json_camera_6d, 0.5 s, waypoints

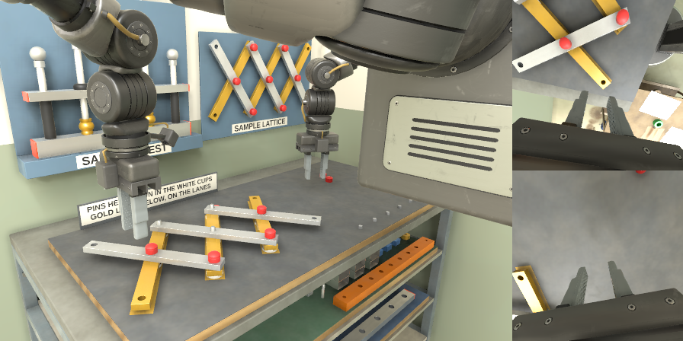R 171 11 1098, -1 96 29, 98 -5 21, 35. L -196 90 611, -1 95 30, 67 23 -70, 32. Camera 433, 1 -95 -30
{"right": {"position": [0.171, 0.011, 1.098], "rotation": [-0.215, -0.290, 0.933, 0.977, -0.054, 0.208], "gripper": 0.035}, "left": {"position": [-0.196, 0.090, 0.611], "rotation": [0.739, -0.193, 0.645, 0.674, 0.231, -0.702], "gripper": 0.032}}

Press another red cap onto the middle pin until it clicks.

{"right": {"position": [0.245, -0.030, 1.251], "rotation": [-0.214, -0.293, 0.932, 0.977, -0.055, 0.207], "gripper": 0.035}, "left": {"position": [-0.196, 0.090, 0.612], "rotation": [0.739, -0.193, 0.645, 0.673, 0.232, -0.702], "gripper": 0.032}}
